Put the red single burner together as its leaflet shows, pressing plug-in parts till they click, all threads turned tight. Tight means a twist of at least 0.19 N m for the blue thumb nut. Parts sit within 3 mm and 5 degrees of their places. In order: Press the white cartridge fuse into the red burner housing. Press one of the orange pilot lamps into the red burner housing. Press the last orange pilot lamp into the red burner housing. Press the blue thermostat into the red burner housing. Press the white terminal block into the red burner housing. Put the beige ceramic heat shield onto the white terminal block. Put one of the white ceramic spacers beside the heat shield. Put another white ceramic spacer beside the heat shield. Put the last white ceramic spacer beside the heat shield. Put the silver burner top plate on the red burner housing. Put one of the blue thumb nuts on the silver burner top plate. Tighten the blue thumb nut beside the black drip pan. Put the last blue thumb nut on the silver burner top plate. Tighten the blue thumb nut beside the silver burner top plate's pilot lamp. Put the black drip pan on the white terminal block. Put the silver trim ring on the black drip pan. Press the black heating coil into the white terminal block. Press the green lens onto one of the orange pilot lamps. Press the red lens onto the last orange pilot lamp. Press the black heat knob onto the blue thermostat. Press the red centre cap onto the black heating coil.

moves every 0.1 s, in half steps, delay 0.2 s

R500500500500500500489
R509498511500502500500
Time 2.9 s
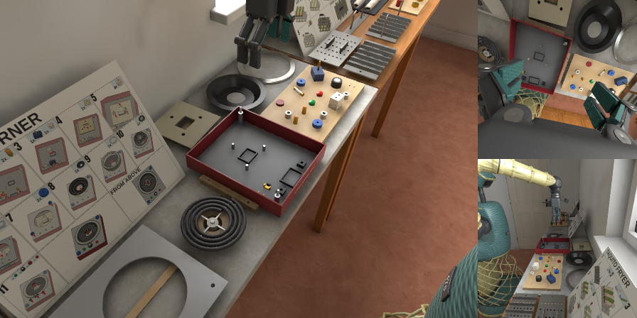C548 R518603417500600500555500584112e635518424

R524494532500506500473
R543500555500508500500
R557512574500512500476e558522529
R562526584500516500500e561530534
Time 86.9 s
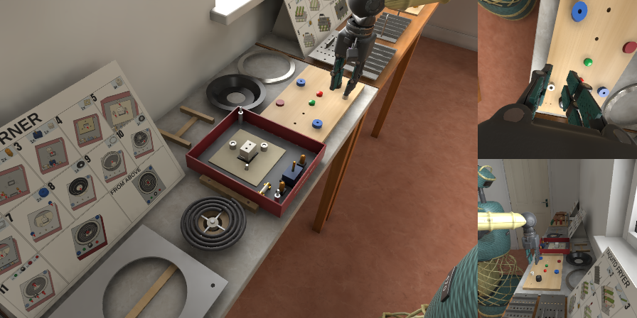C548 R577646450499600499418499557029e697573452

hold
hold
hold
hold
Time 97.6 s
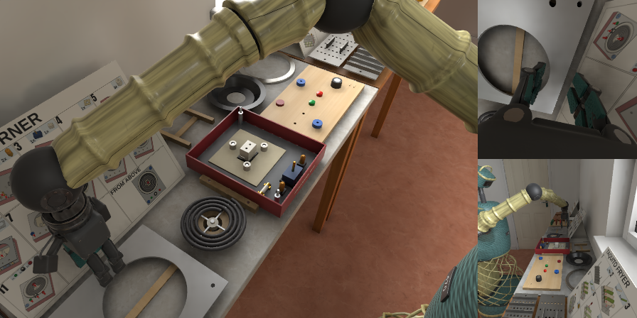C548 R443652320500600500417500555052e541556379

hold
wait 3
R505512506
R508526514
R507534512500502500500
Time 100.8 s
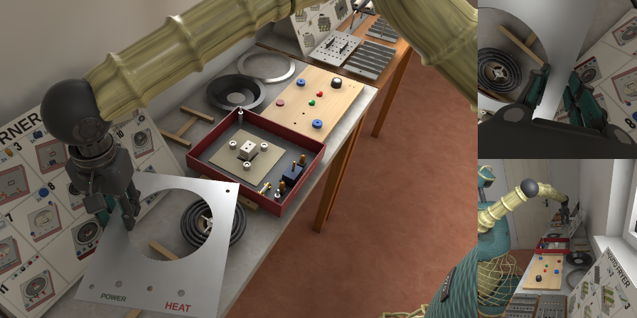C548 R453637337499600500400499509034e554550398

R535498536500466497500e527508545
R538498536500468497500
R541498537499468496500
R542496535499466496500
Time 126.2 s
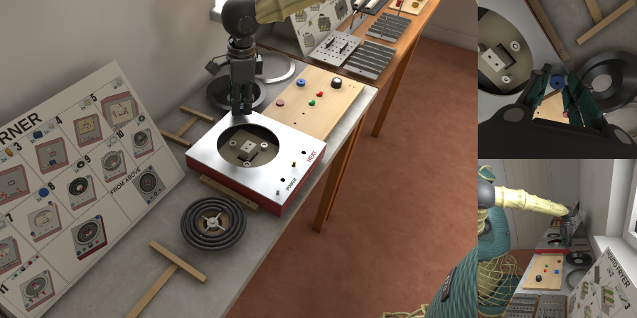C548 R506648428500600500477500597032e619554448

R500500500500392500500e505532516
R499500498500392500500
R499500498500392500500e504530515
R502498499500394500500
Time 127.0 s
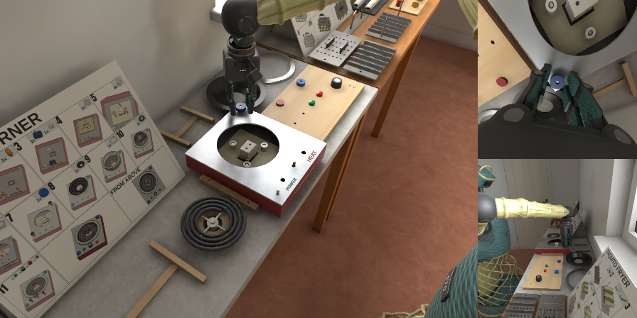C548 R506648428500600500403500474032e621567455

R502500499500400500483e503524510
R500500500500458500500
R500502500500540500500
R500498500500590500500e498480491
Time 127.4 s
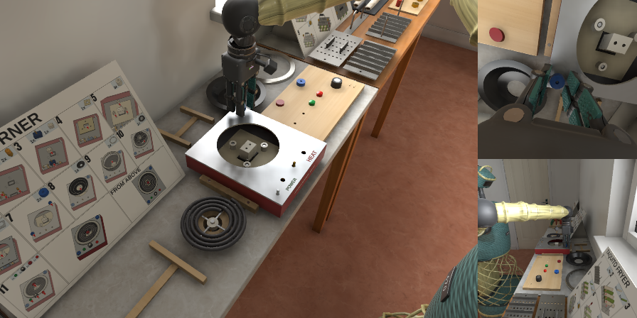C548 R506648428500600500444500417027e622572457

R499498498502604499500
R499498498502604499500e497476490
R499498498502604499490
R500498500502604499500e497476490
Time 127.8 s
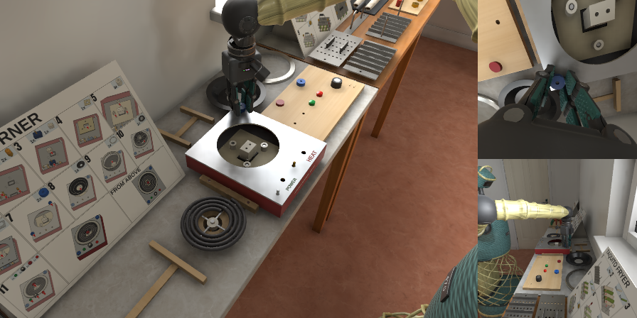C548 R506648428500600500406500467022e621569456

R500498500502606499500
R499498498502608499500e495472486
R499498498502608499500
R499498498500608500500e493470485
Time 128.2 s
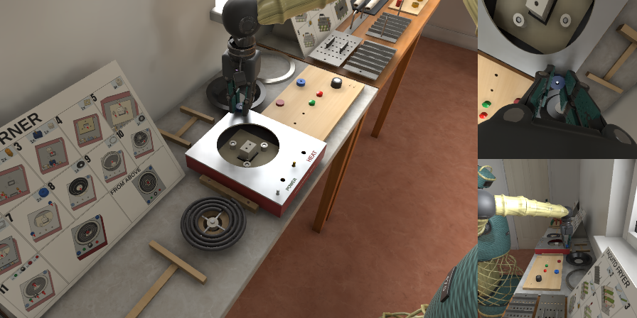C548 R506648428500600500410500543022e621563454

R499498498500610500500
R499498498499610498500e493468480
R499498498499608498500e493470480
R499498498500608500500e491468479
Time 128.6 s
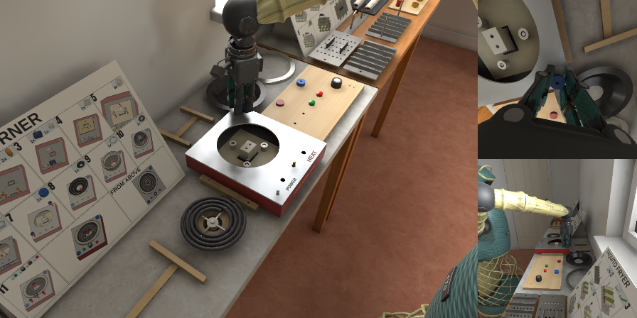C548 R506648428500600500469500595022e620557450

R499498498500608500500
R499498498499608498500e488462474
R499498498499608498500e486464473
R498498497500608500500e486462468
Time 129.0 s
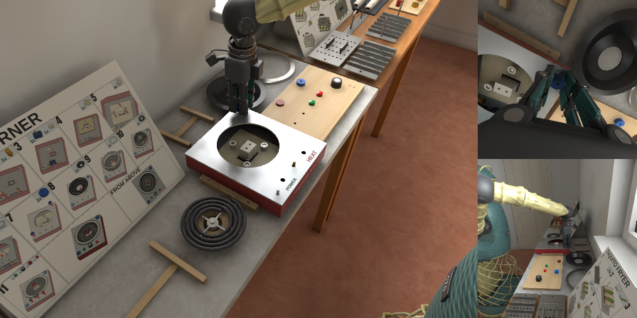C548 R506648429500600500547500588022e618549445

R498498497502608499500
R498498497502608499500e481456462
R498498497500610500500
R498498497499610498500e477454454
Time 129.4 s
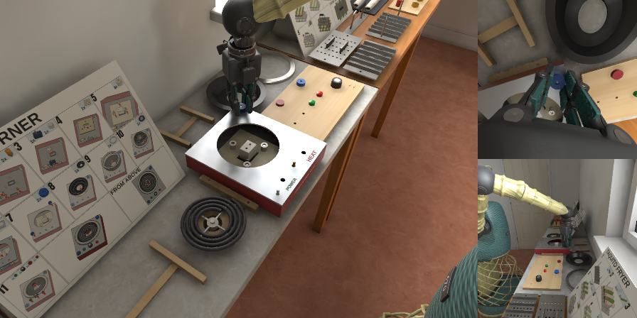C548 R506648429500600500596500528022e615540438

R498498497500608497500e474456450
R498500497502608499500
R498500497502608499500e469454440
R496500495499608498500
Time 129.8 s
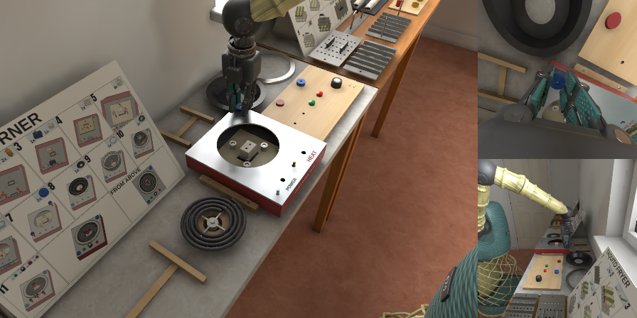C548 R506648429500600500586500449022e611531429

R496500495499608498500e464458434
R496500495502588499500
R496500495502546499500e482484471
hold
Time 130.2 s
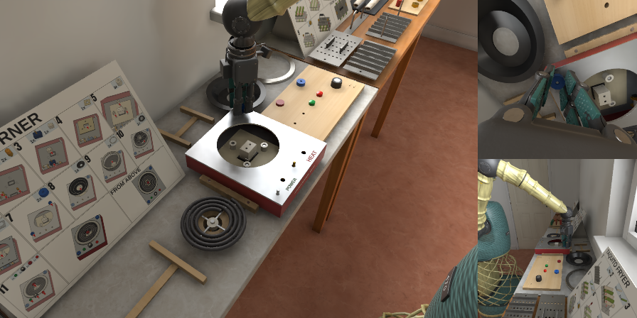C548 R506648429500600500524500403022e604522416

hold
R499498496500454500510
R499498496498408501500e531534557
R500498497498390501500e536544570
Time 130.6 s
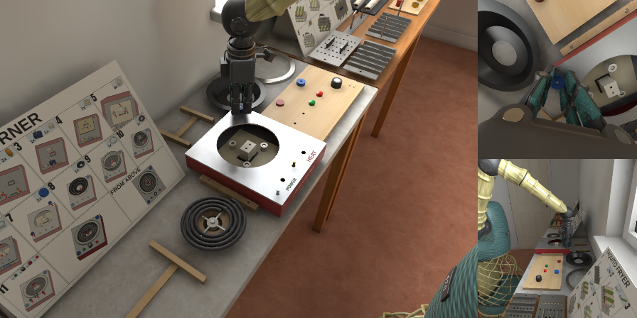C548 R506648429500600500516500401022e602520412

R500500500500390500500e534548567
R500502500500390500500
R500500500500392500500e528548556
R500498500498392501500
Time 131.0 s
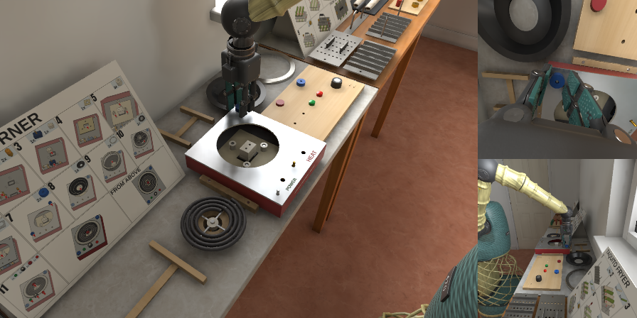C548 R506648428500600500582500442032e609528425

R500500500498392501500e522548549
R500500500500392500500e519548544
R500500500500392500500
R500500500500392500500e515544536
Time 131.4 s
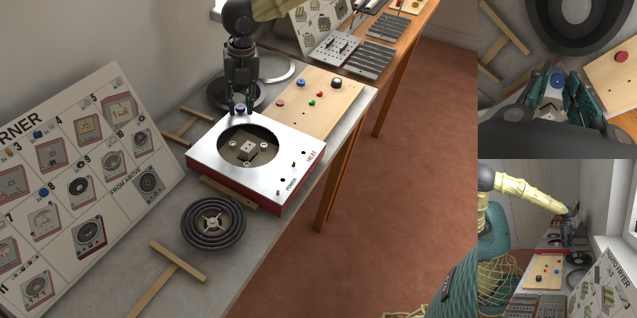C548 R506648428500600500598500519032e614537436

R502500499500392500500
R500500500500392500500e512542531
R499500498500392500500
R500502500500392500500e510538525
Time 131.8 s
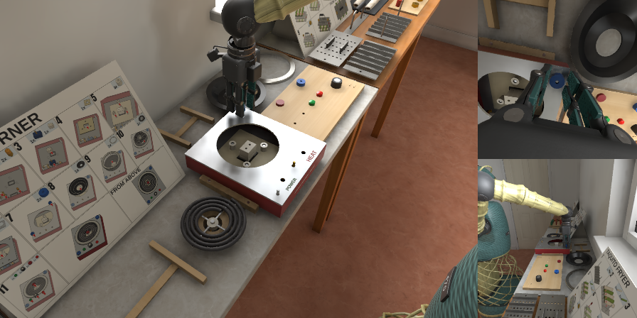C548 R506648428500600500545500589032e618549445

R500500500498392501500
R500500500498392501500e509536521
R499500498500392500500
R499500498500392500500e503534518
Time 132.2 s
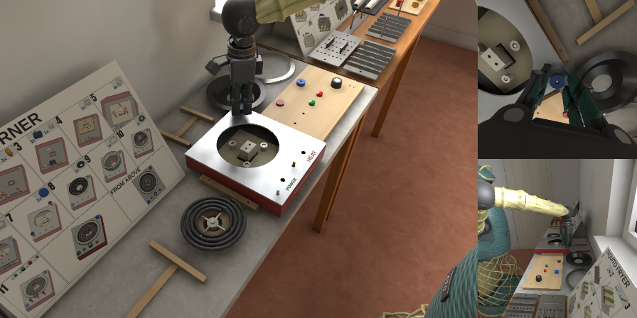C548 R506648429500600500476500597032e619555449

R502498499500392500500
R503500500500392500500e508532517
R499500498500392500500
R499500498500394500500e503528513
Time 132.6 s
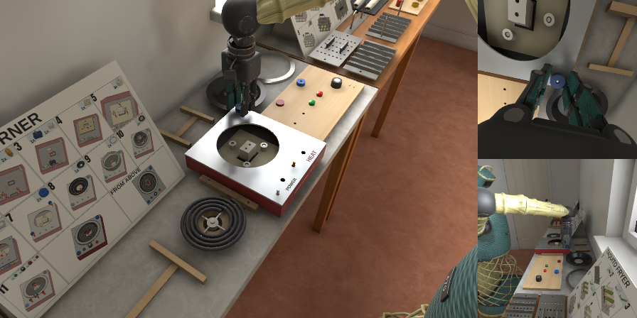C548 R506648428500600500409500541032e621563453

R500500500500396500500
R500500500498396501500e504528512
R499500498498396501500
R502500499500396500500e502524509
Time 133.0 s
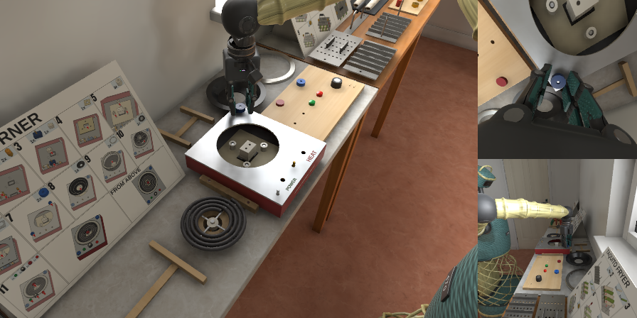C548 R506648429500600500403500474032e621567455

R502498499500400500483
R500500500500458500500
R500500500500540500500e500492497
R500500500500590500500
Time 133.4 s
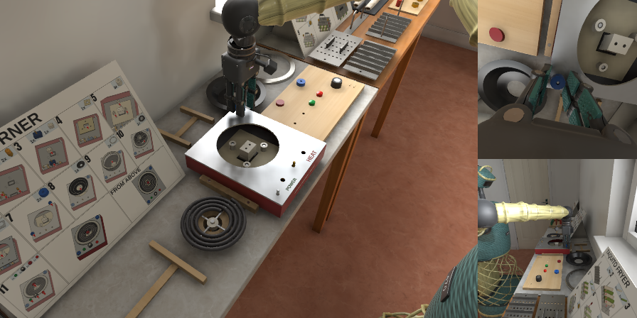C548 R506648428500600500444500417027e622572457

R500500500500604500500e498478491
R500500500502606499500e498480491
R500500500502604499490
R500500500502604499500e497476490
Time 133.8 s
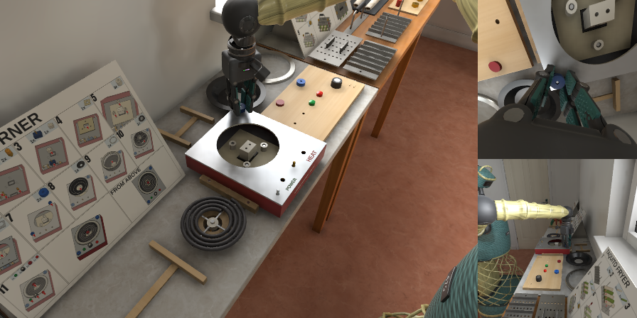C548 R506648428500600500406500466022e621569456

R500500500502606499500
R500500500502608499500e495472486
R500500500500608497500
R500500500500608497500e493472485
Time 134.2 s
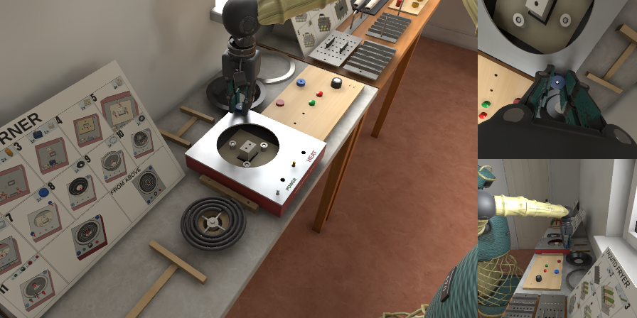C548 R506648428499600500410500543022e621564454

R500500500500610497500
R500500500500610500500e494468482
R499500498500608500500
R500500497499608498500e491466479
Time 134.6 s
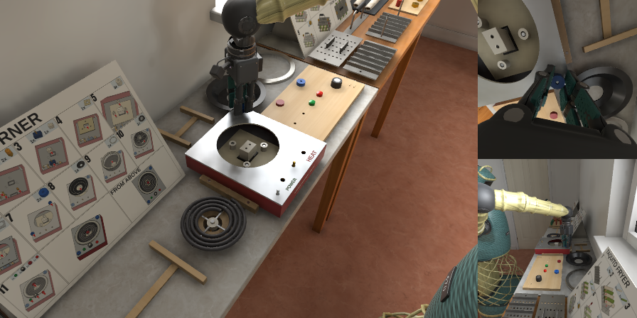C548 R506648428500600500469500595022e620558450

R500500497499608498500e490466477
R500500497500608497500e489466476
R500500497500608497500
R500500497499610498500e487460470
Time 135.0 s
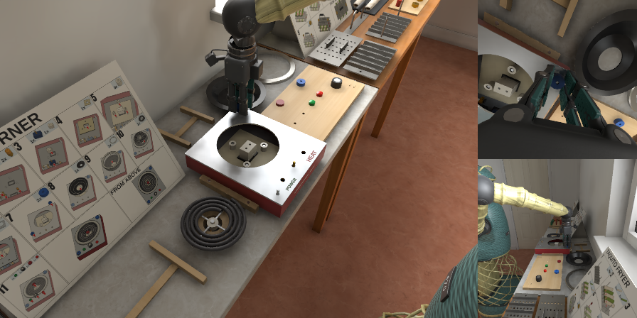C548 R506648429500600500547500589022e619550446

R500500497502608499500
R500500497502608499500e482458463
R499500496500608497500
R499500496499608498500e477456457
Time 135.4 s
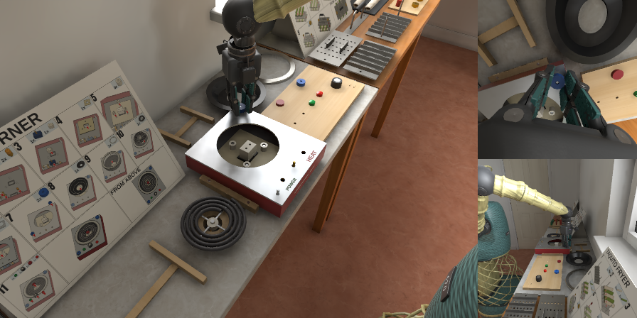C548 R506648429500600500596500528022e616541439

R499500496499610498500e476454453
R499500496500610497500e473454448
R499500496500608497500
R499500496500608497500e467456437
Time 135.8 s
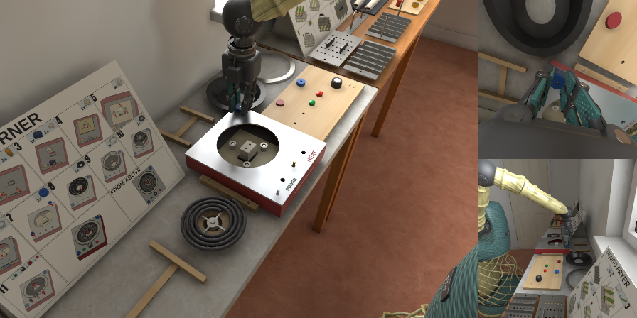C548 R506648429499600500586500449022e612532430

R499500496500608497500
R499500496499588498500e470468445
R499500496500546500500
hold
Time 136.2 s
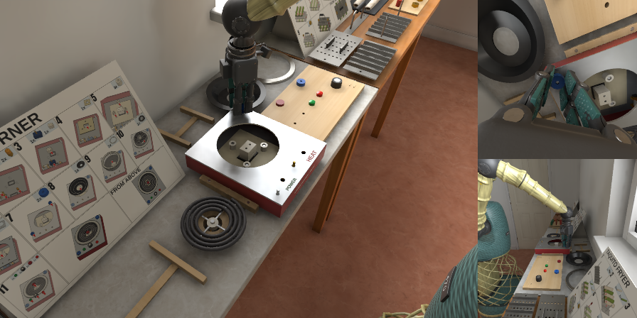C548 R506648429500600500518500402022e604521415

hold
R499500496500454500510e514518532
R499500496500408500500e528536559
R498500497500390500500e531544567
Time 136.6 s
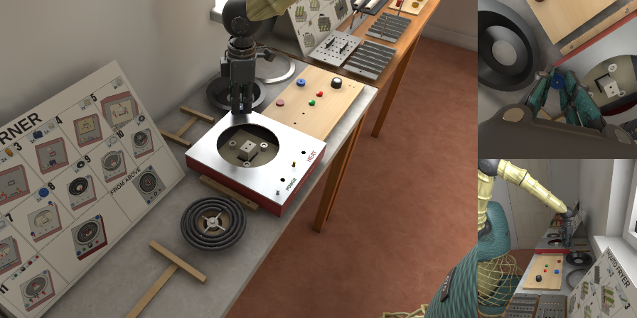C548 R506648429500600500516500401022e603520414

R500500500500390500500
R500498500500392500500e531548560
R500498500498392501500
R498500501498392501500e525550552
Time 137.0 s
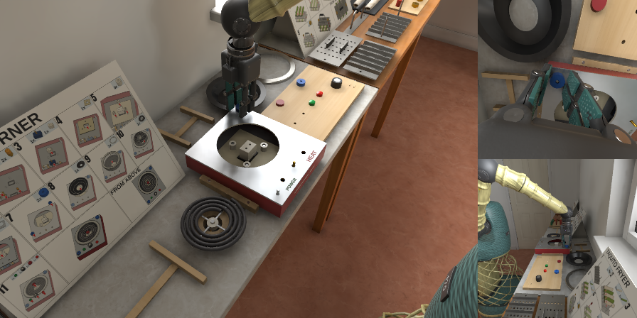C548 R506648428500600500582500443032e609528426

R500500500500392500500
R502500499500392500500e519546541
R500500497500392500500
R500500500498392501500e514546537
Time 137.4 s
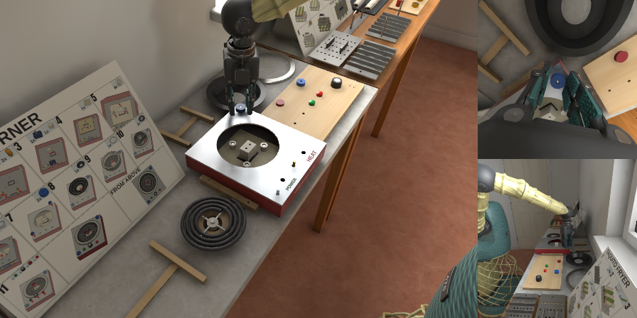C548 R506648428500600500598500519032e614538436

R500500500498392501500
R500500500500392500500e510542530
R499500498500392500500
R500500500500392500500e508540524
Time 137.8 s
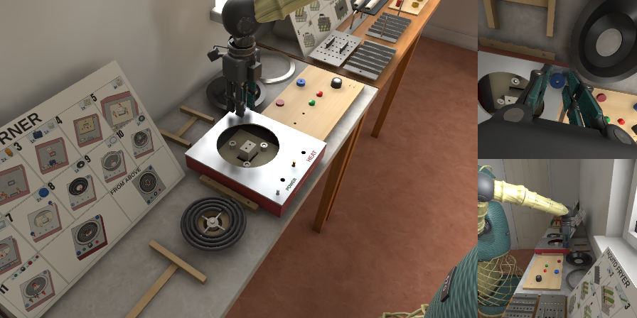C548 R506648428500600500545500589032e618550446

R500500500500392500500
R500500500500392500500e509536521
R499500498500392500500
R499500498498392501500e506532518
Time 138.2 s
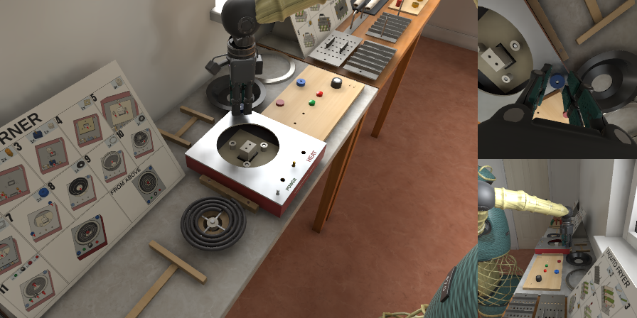C548 R506648429500600500477500597032e619556449

R500500500498392501500
R500500500500392500500e507530515
R500500497500392500500
R500500500500394500500e505528514
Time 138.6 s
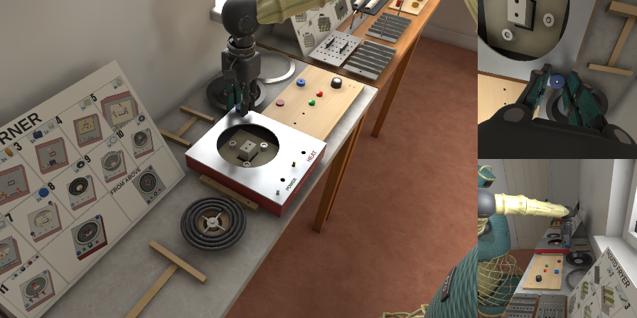C548 R506648429500600500414500550032e621562453

R500498500500396500500
R500500500498396501500e503524510
R500500497500396500500
R502500499500396500500e503526510
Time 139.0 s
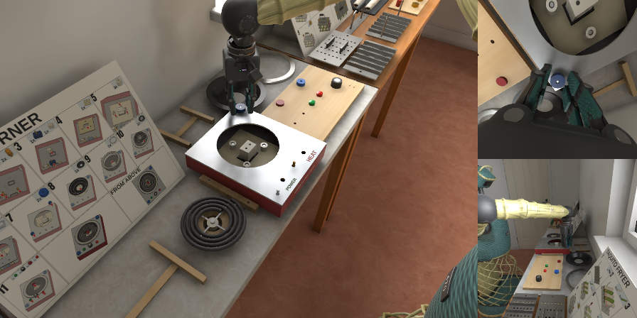C548 R506648429500600500406500465032e621569456

R499498498500400500483
R500502500500460500500
R499500498500540500500e502494499
R500500500500590500500
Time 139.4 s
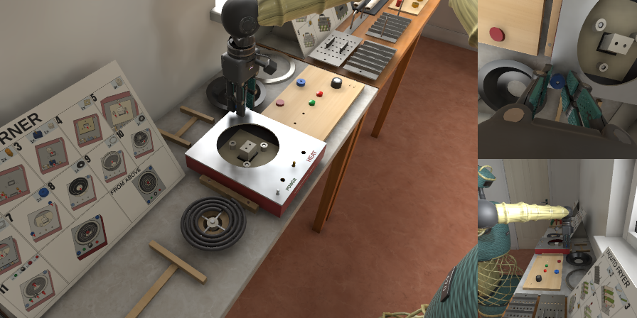C548 R506648428500600500444500417022e621573457

R500500500500604500500e500480493
R500500500500604500500
R500500500500604500490e498480491
R500500500502604499500
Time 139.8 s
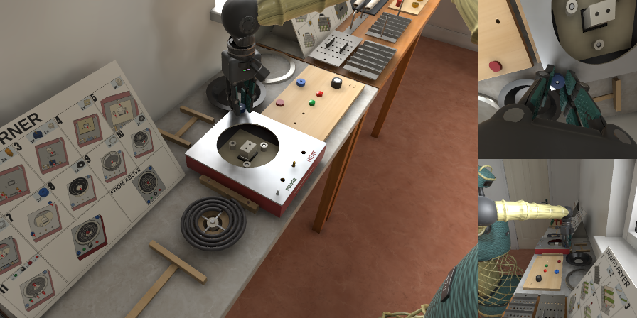C548 R506648428500600500406500466022e621570456

R499500498502604499500e496474488
R499500498502604499500
R499500498502606499500e495474486
R499500498502608499500
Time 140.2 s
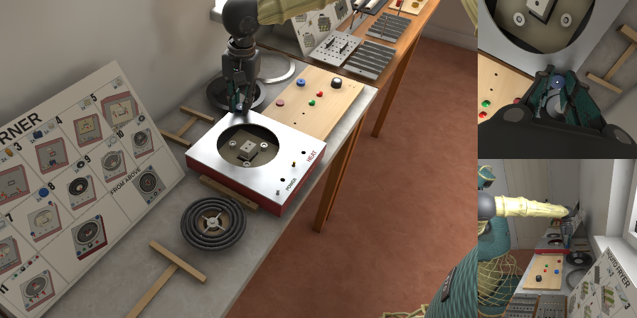C548 R506648428500600500409500542022e621565454

R499500498500608500500e495470484
R499500498500608500500
R499500498500608500500e494468482
R499500498500608500500e494470482
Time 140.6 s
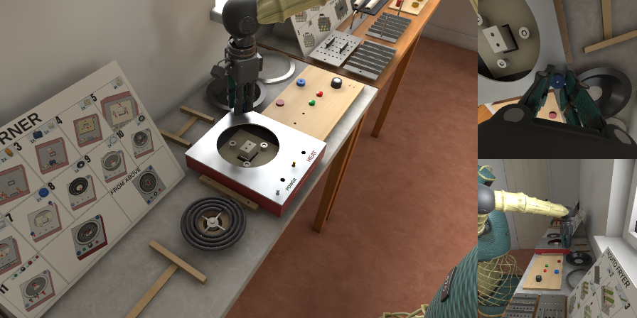C548 R506648429500600500466500594022e620559451

R499500498499610498500
R499500498499610498500e489464476
R499500498500608500500e489466476
R499500498502608499500
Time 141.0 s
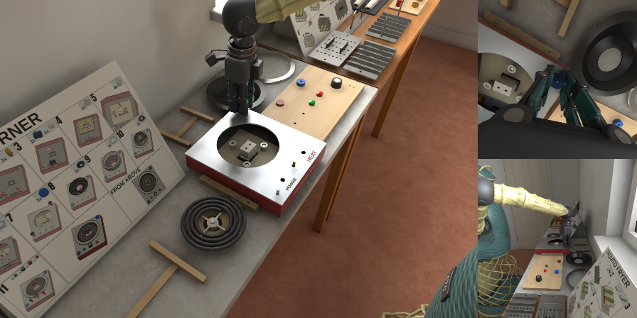C548 R506648429500600500545500589022e619551447

R499500498500608497500e486458468
R498500497499608498500
R499500496502608499500e481458462
R499500496502608499500
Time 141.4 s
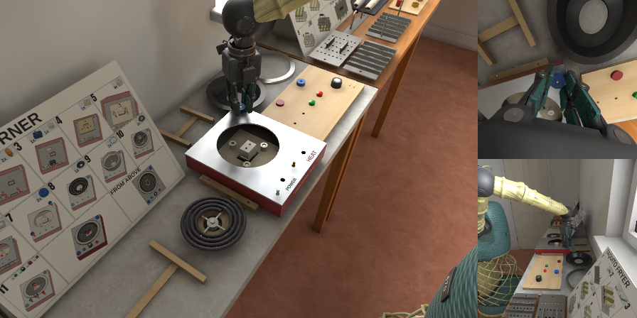C548 R506648429500600500596500529022e616543441

R499500496499608498500e477456454
R499500496499608498500e475456451
R499500496500608497500e471456446
R499500496500608497500
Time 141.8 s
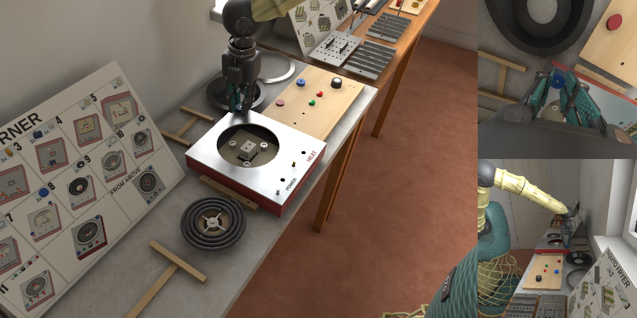C548 R506648429500600500587500451022e612533432

R499500496499608498500e467456437
R499500496499592498500e470466448
R499500496500552497500
hold
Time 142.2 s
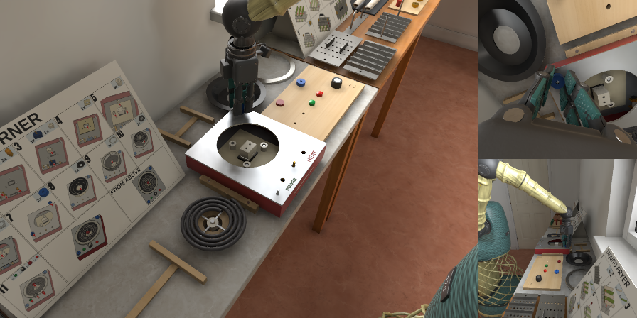C548 R506648429500600500520500402022e605522417

hold
R500500500500500500500
hold
hold
hold
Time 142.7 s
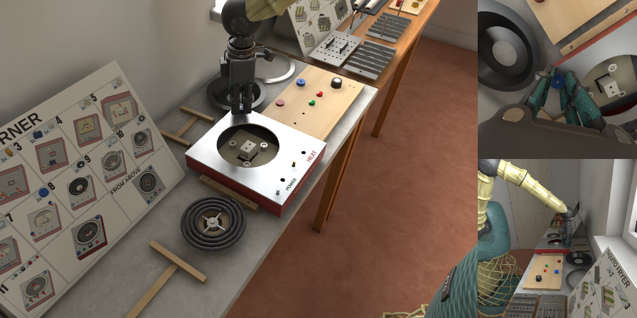C548 R506648429500600500512500401022e604521415

R500500500500500500500
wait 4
R499500498500452500510
R499500496500408500500e528536556
R499500496498390501500
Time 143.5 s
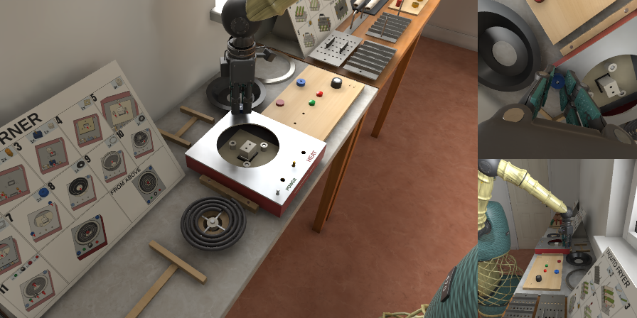C548 R506648429500600500516500401022e604521415

R500500500498390501500e532548564
R499498498500390500500e528550559
R500500500500392500500
R500500500500392500500e522548549
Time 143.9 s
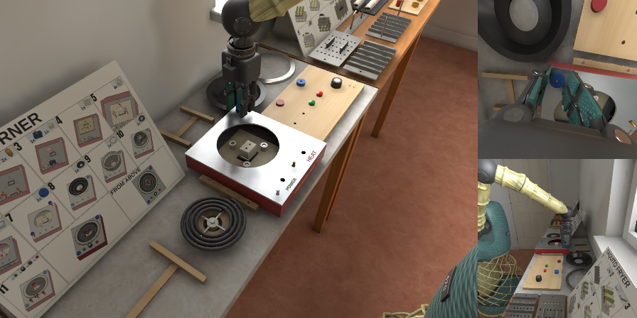C548 R506648428500600500582500443032e610529427

R500500500498392501500
R500500500498392501500e517546542
R500500500500392500500e515544536
R499500498500390500500
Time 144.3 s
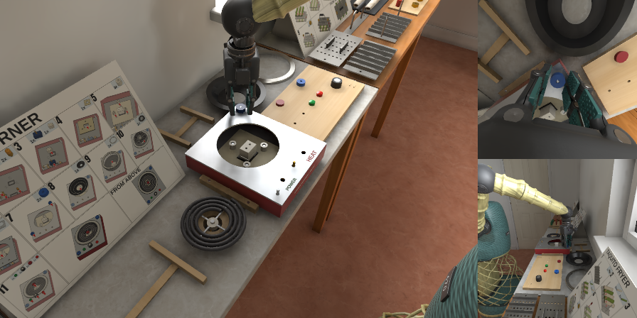C548 R506648429500600500598500520032e615539438

R499500498500390500500e512544531
R500498500500392500500
R500500500500392500500e510538525
R500500500500392500500
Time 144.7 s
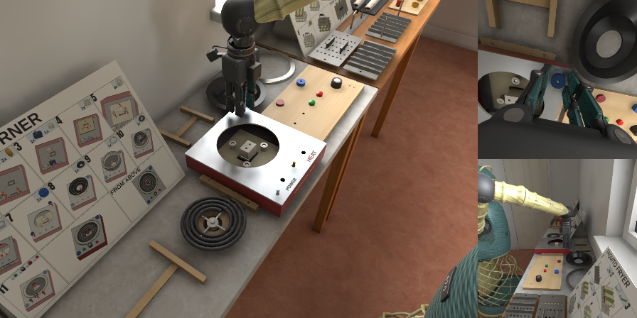C548 R506648428500600500553500585032e618548445

R502502499500392500500e509536521
R502500499498390501500
R500500500498392501500e507534520
R499498498500394500500
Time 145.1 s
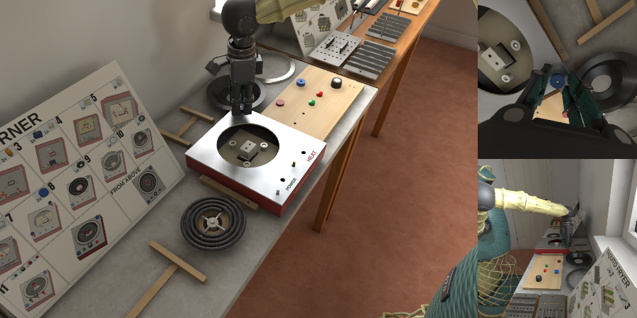C548 R506648428500600500475500597032e620556450

R499500498500394500500e504530515
R499500498500396500500
R500500500500396500500e504530515
R500500500500396500500
